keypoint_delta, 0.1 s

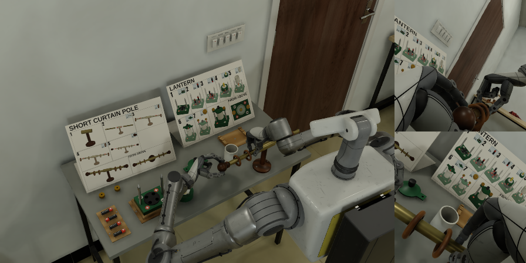R 253 1307 1277, 0 100 0, -54 0 84, 4, tips 16 36 134, 17 64 135, 7 49 68, -11 46 60. L 114 1312 1192, 95 25 17, 7 36 -93, 33, tips 14 -23 134, 26 -72 135, 7 -73 135, -11 -46 60. Base. Camera 1441, 1 68 73, 100 -1 0

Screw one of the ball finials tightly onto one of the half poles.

R501500501498500504502500496t505532486i505469485m500500501r500500500 L507489492486523533493519498t501482496i498509497m500508498r500501501 B500500500
